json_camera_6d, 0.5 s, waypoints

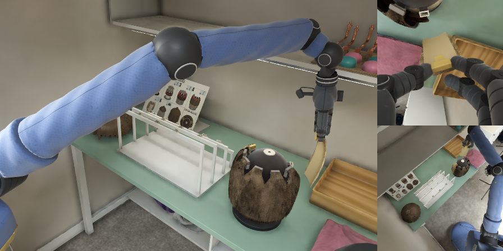R 444 23 982, 15 85 50, 41 -52 75, 20, tips 0 -22 176, 15 24 178, -15 17 176. Base. Camera 850, 5 -88 -47
{"arm": {"position": [0.444, 0.023, 0.982], "rotation": [-0.900, -0.096, 0.425, 0.410, -0.516, 0.752], "gripper": 0.020, "thumb": [0.000, -0.022, 0.176], "index": [0.015, 0.024, 0.178], "middle": [-0.015, 0.017, 0.176]}, "base": [0.000, 0.000, 0.000]}

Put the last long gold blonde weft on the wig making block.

{"arm": {"position": [0.422, 0.087, 1.006], "rotation": [-0.864, -0.219, 0.452, 0.501, -0.445, 0.742], "gripper": 0.005, "thumb": [0.000, -0.017, 0.174], "index": [0.015, 0.017, 0.175], "middle": [-0.015, 0.017, 0.176]}, "base": [0.000, 0.000, -0.001]}
